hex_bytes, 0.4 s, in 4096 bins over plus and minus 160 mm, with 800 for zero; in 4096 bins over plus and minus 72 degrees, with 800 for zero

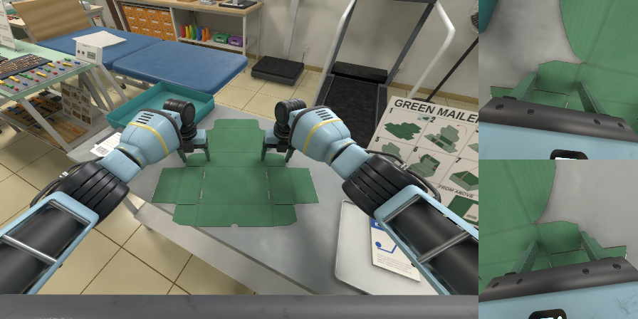R 135 539 481, -8 100 0, 100 8 -2, 81. L -161 539 480, 7 100 1, 100 -7 0, 81. Base. Head 0 49. Camera 555, 0 75 66, 100 0 0

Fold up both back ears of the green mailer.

8047E479280080080045D806817791800800800478800800800800800
